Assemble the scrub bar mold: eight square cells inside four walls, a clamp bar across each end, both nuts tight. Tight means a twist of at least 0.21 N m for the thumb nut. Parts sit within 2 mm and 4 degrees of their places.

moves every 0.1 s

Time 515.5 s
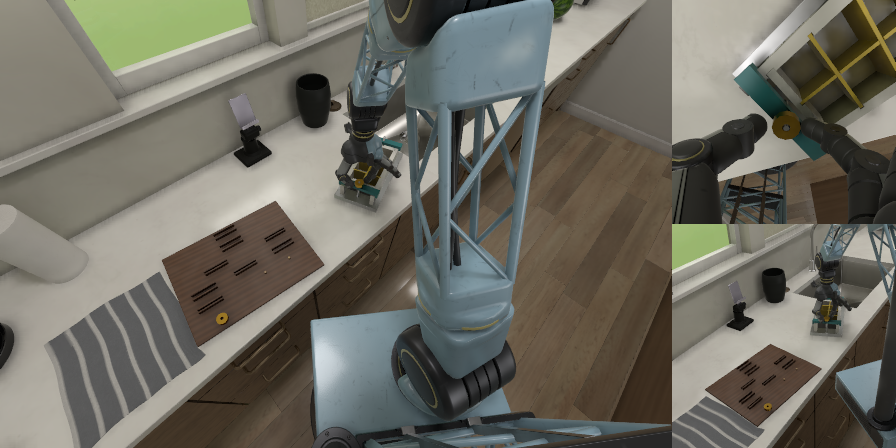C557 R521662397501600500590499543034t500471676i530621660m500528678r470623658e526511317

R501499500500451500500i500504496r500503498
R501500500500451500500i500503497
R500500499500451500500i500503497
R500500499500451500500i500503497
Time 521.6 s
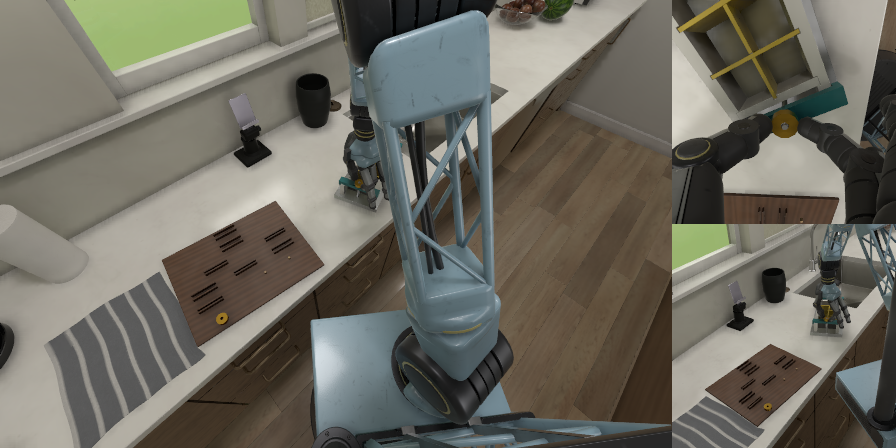C557 R521662397499600499551500414025t500476676i530601674m500524678r470600673e513513315

R499501500500551500500
R499501500499548500500
R499500499500531500500
R500500500500512500500
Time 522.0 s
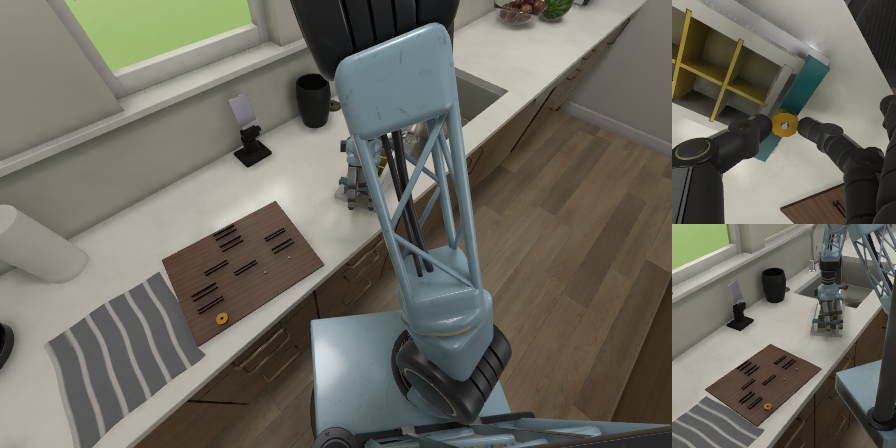C557 R521662397499600500498500400025t500476676i530601674m500524678r470600673e506515314

hold
hold
hold
R499501500500498500500t500502500m500495499
R499501500500495500500t500501500m500500501e495502500
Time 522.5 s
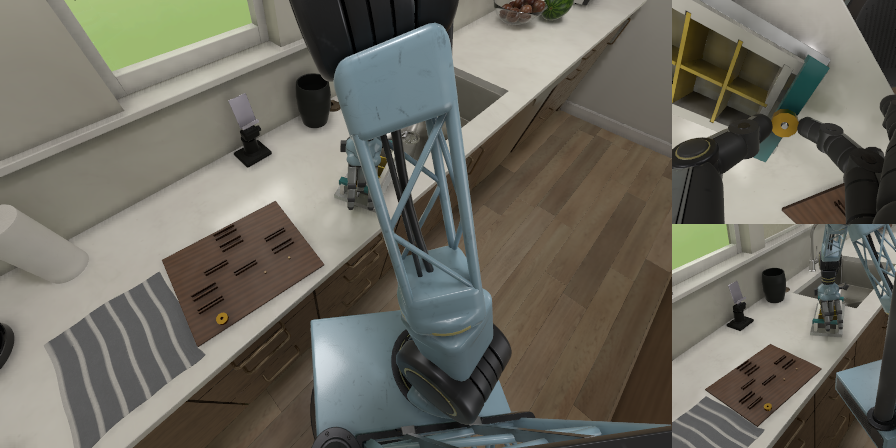C557 R521662397499600500499500400025t500476676i530601674m500524678r470600673e506515314

R500500500500487500500t500499500m500501500e494503500
R500501499500478500500
R500501500500465500500t500499499m500501499
R501500500500455500500t500498500m500501500
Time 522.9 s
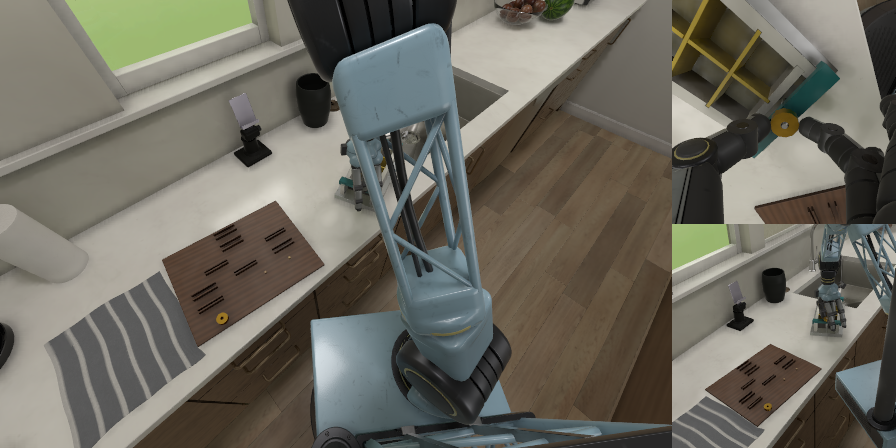C557 R521662397499600499528499404028t500474676i530601674m500525679r470600673e507515314

R501499500500450500500t500496500m500505500
R501499500500449500500t500496500
R502499501501449500500i500504498r500505498
R501500500501449500500i500514491m500500499r500513493
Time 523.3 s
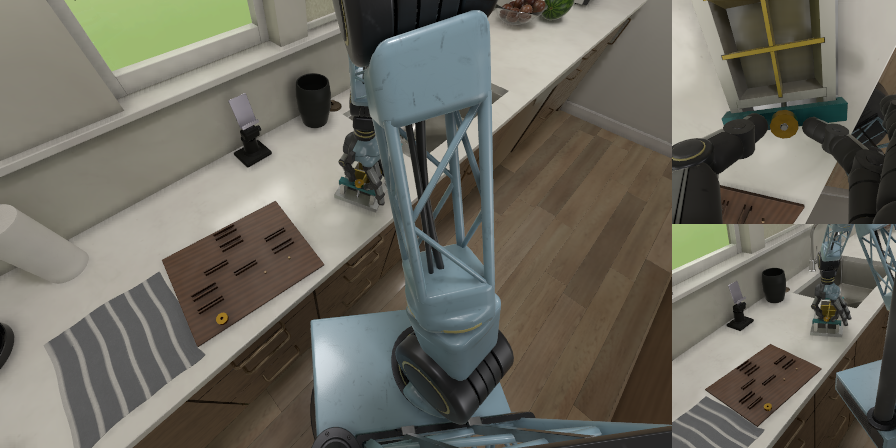C557 R522662397500600498584499446036t500471676i530601674m500530679r470601673e515513315

R499499500501449500500t500499500i500516490r500516490
R499500500500448500500i500515489m500499500r500516489
R500500500500448500500i500512491r500513490
R500500499500449500500i500508493r500509493
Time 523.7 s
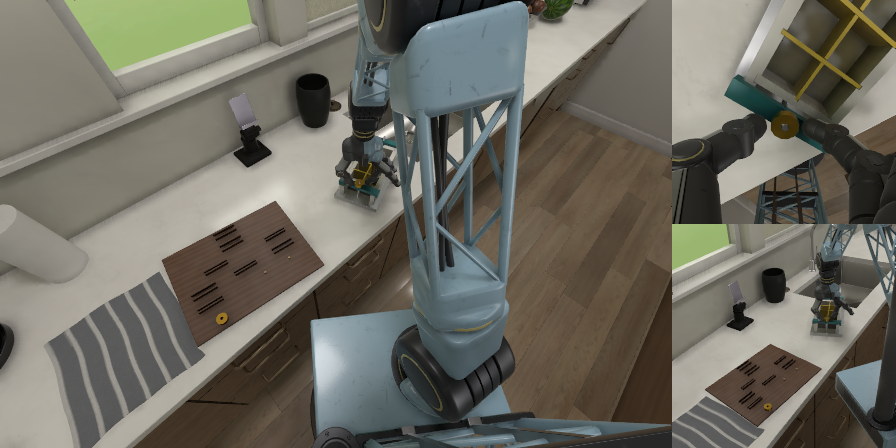C557 R521662397501600499599499517036t500470676i530619662m500529678r470619662e522511316

R500499500500451500500i500506495m500499500
R500499500500451500500r500503498
R500501500500451500500i500504496
R500502499500451500500i500503497
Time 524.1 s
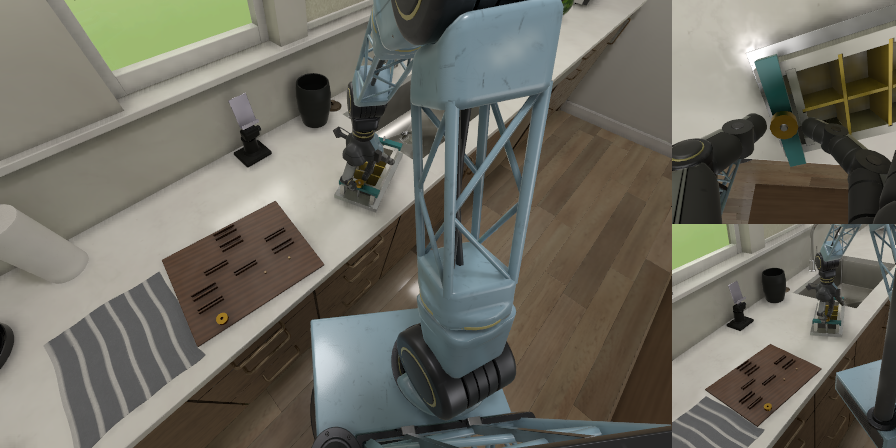C557 R521662397502600500564499577035t500470676i530622659m500529678r470625657e528510317

R500502499500451500500
R500502500500451500500i500504497r500501499
R501502500500453500500
R501502500500469500500i500502498r500502498
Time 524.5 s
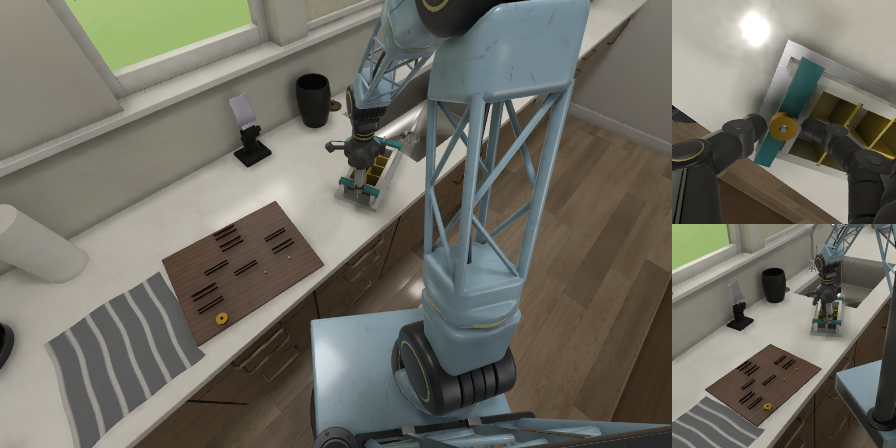C557 R521663397502600501501499600035t500470676i530624657m500528678r470623658e534510318

R501501500500487501500
hold
hold
hold
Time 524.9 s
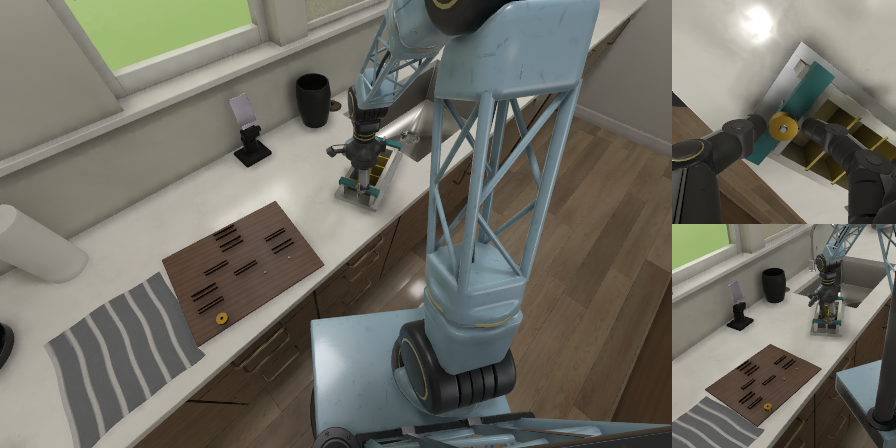C557 R521663397501600501489499599035t500470676i530625657m500528678r470623659e535510318

Rt500503500m500496500r500502498
Rt500506500m500493500
R500500499500501500500t500510500m500495500
Rt500505500m500494500
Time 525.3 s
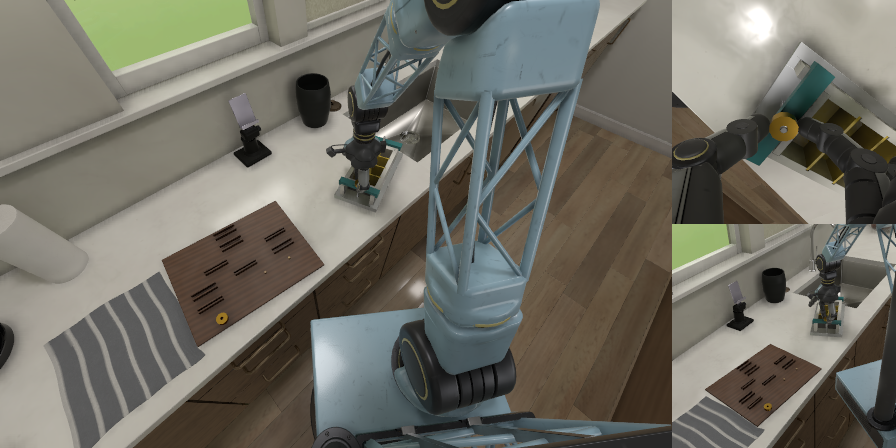C557 R521663397501600501490499600026t500475676i530625657m500524679r470622659e535510318

R500499500500502500500t500501500m500498499
R500500501500503500500t500509496i500497503m500481493r500501499
R500500500500505500500t500520491i500493506m500466484r500497502
R500500500500508500500t500528487i500493506m500457477r500493505
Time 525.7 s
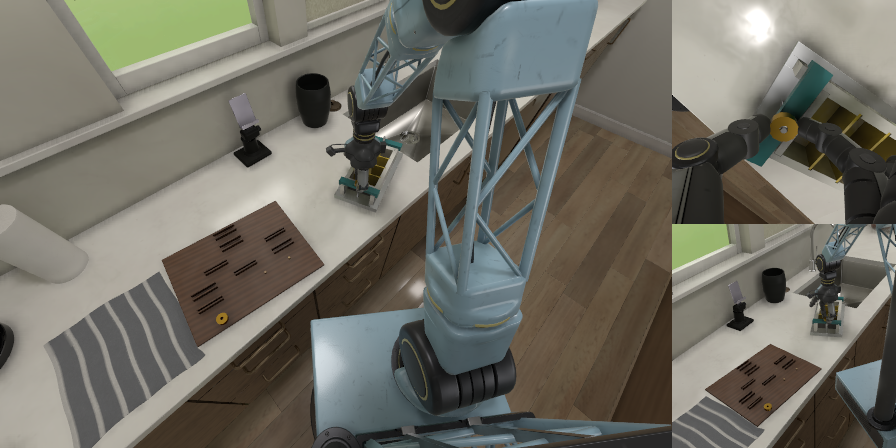C557 R521663397501600501495499600023t500476675i530621661m500522678r470618663e535510318

R500499500500510500500i500492506r500492506
R500499500500511500500t500528487i500492506m500458477r500495504
R500499500500511500500i500492506r500498501
R500499500500510500500i500492505
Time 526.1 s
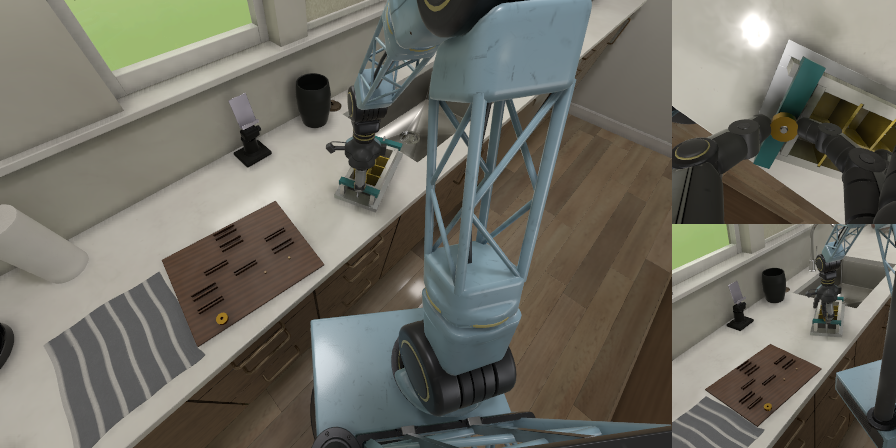C557 R521664397501600501511499599022t500476675i530612667m500521678r470609670e533510318

R500499500500510500500i500492505r500499500
R500499500499510500500i500492505r500495503
R500499500499511500500i500492505r500493504
R500499500500511500500
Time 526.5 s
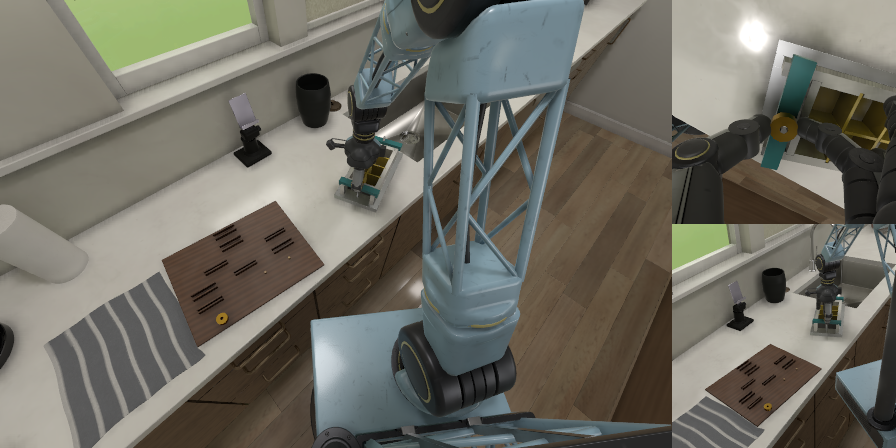C557 R521664397501600500525500597022t500476675i530602673m500521678r470604672e532510318

R500499500500510500500i500496502r500495503
R500499500500510500500r500496502
R500499500500510500500
R500499500500510500500i500498500
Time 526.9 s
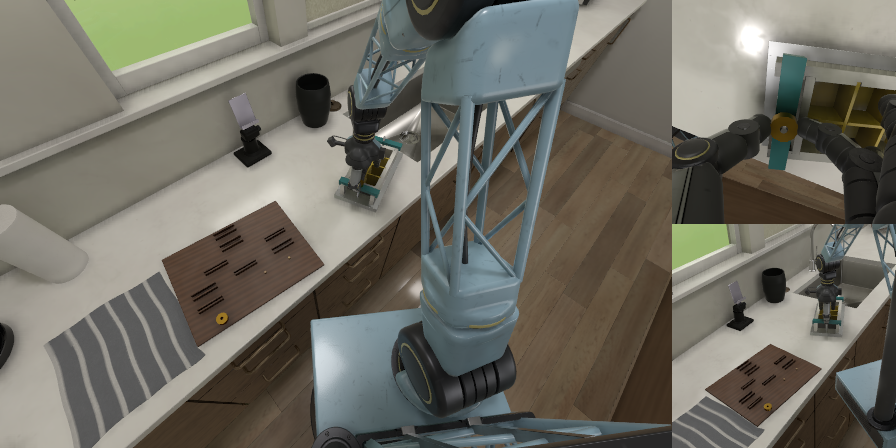C557 R521663397501600501538499592022t500476675i530599675m500521678r470599675e531510318

R500499500500510500500i500498501r500498501
R500499500499511500500i500497501r500498501
R500499500500511500500i500497501
R500499500500510500500
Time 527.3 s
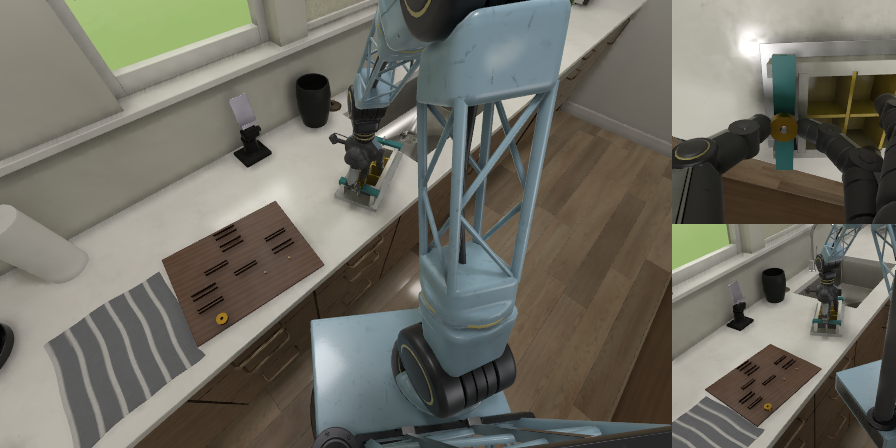C557 R521663397501600500552499586022t500476675i530595676m500521678r470597676e529510318

R500499499500510500500
R500499500499510500500
R500499500500511500500
R500499500500511500500
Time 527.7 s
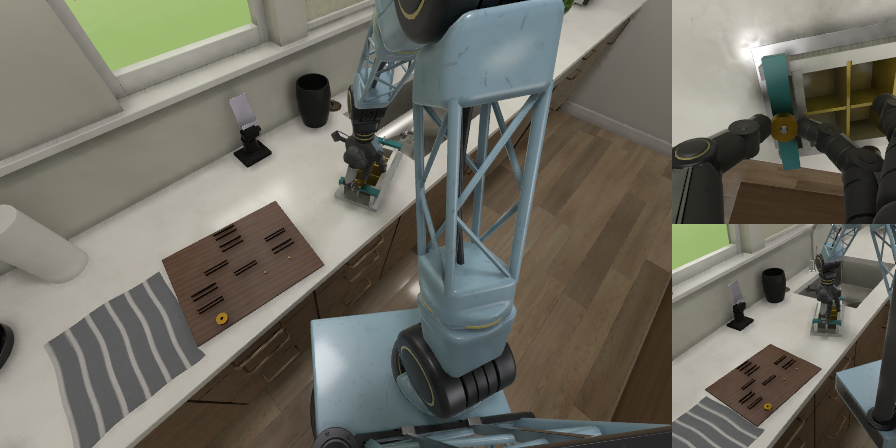C557 R522663397501600500564499577022t500476675i530595676m500521678r470597676e528511318

R500499499500510500500
R500499500499510500500
R500499500500508500500
R500499500500505500500
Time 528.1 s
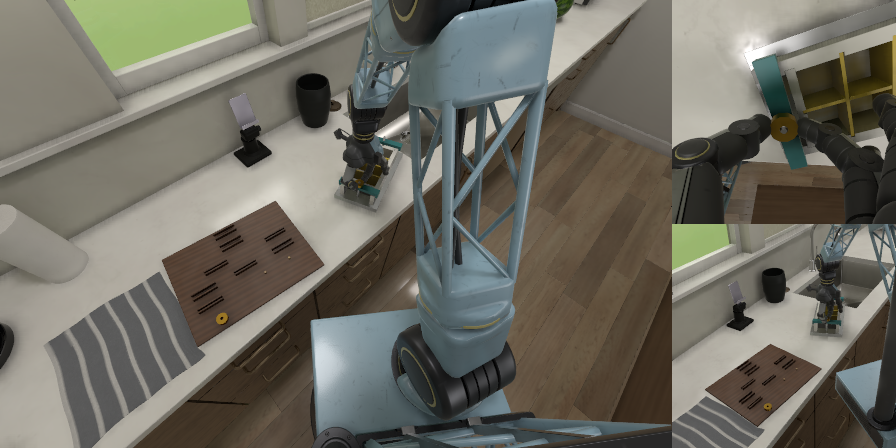C557 R522663397502600500572499569022t500476675i530595676m500521678r470597676e527511317

R500499499500504500500
R500499500500504501500
R500499499500504501500
R500499499500503500500
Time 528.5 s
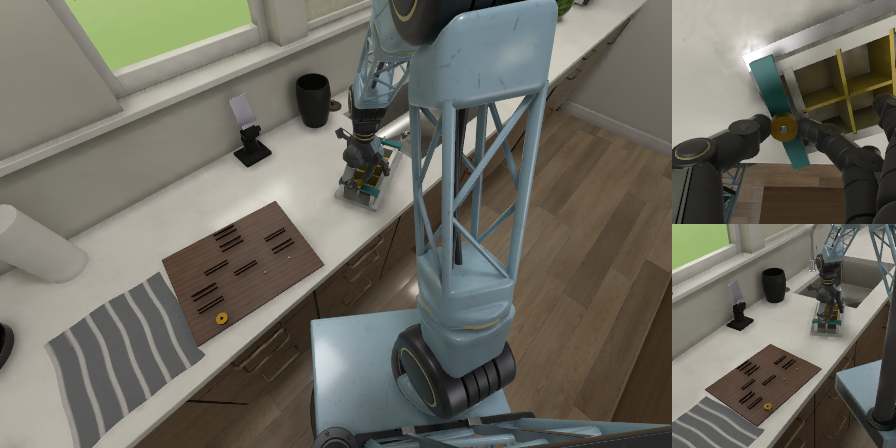C557 R521664397501600500576499565022t500476675i530595676m500522678r470597676e527511317

hold
hold
R500499500499508500500
R500499500499514500500
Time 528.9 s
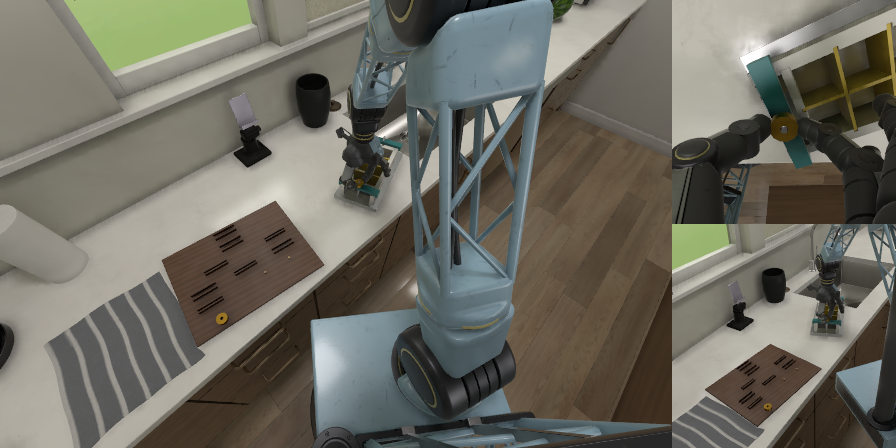C557 R521664397502600499580499560022t500476675i530595676m500522678r470597676e526511317

R500499500500511500500
hold
R500499499500501501500
hold
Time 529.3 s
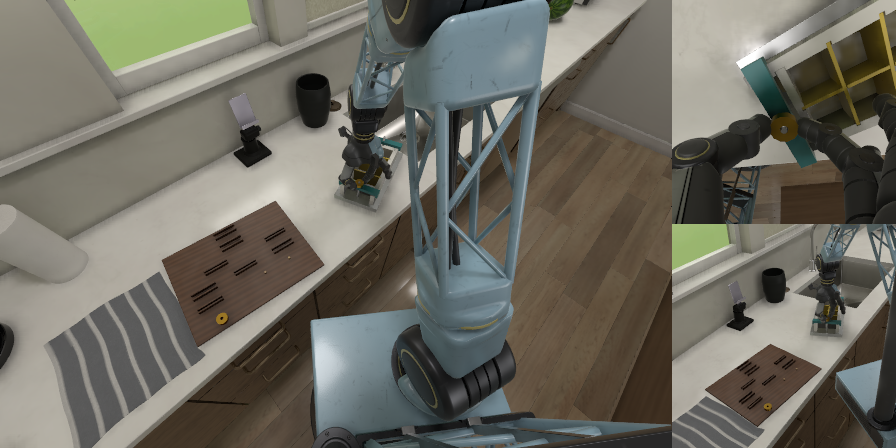C557 R522664397501600500584499555022t500476675i530595676m500522678r470597676e525511317

hold
R500499500500499500500t500514495m500477491
R500499500500495500500t500501500m500499500
R500499499500488500500t500499500m500501500
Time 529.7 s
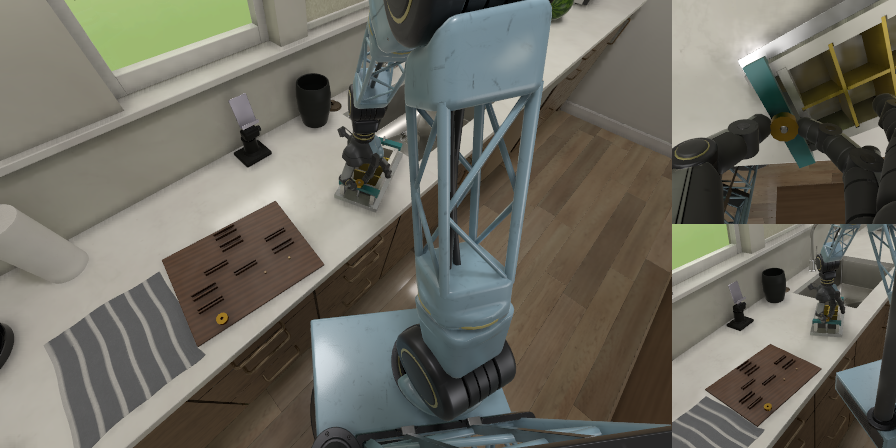C557 R521663397501600500581499559025t500475676i530595676m500523678r470597676e526511317

R500499499500479500500
R500500500500467500500t500499499
R500500500500456500500m500499499
R501500500500451500500t500496499m500502499
